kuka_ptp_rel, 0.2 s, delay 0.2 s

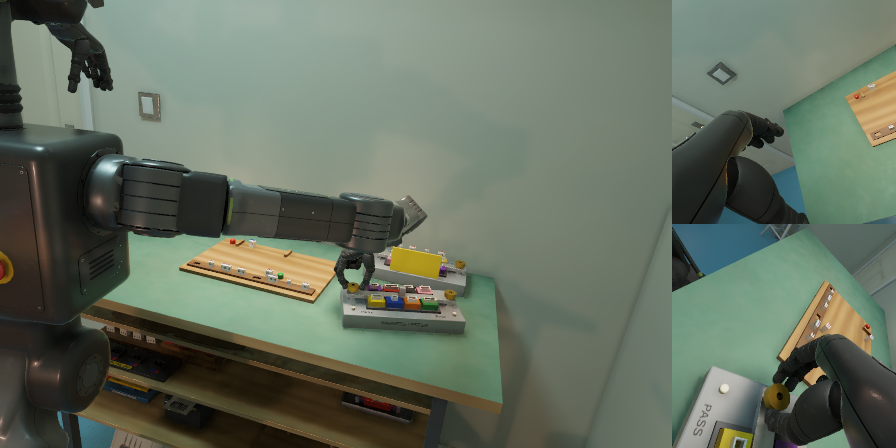R joints 73 64 -83 51 127 -86 -107, 448 -493 81, 1 1 -100, 5 100 1, 26, tips 15 26 125, 24 67 126, 6 67 125, -10 40 66, -21 39 59. L joints 117 34 -60 107 88 -115 70, 387 124 500, 0 0 -100, -100 0 0, 96, tips 15 12 123, 21 -106 124, 4 -106 125, -13 -107 122, -28 -104 102. Torso joints 313. Base. Camera -558 -544 598, 93 10 -34, 14 -99 9

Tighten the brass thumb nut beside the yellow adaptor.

R: PTP_REL {A1 -2.42, A2 7.43, A3 1.07, A4 11.87, A5 0.82, A6 14.92, A7 17.60}
R: GRIP(6.9)
R: SET_thumb({thumb_x 0.5, thumb_y 6.7, thumb_z -2.0})
R: SET_index({index_x -0.5, index_y -3.3, index_z -1.1})
R: SET_middle({middle_x -0.2, middle_y -3.1, middle_z -1.1})
R: SET_ring({ring_x 0.0, ring_y 0.0, ring_z -1.6})
R: SET_little({little_x 0.6, little_y 0.2, little_z -2.2})
L: PTP_REL {A1 -0.05, A2 0.06, A3 0.01, A4 0.05, A5 -0.01, A6 0.02, A7 -0.01}
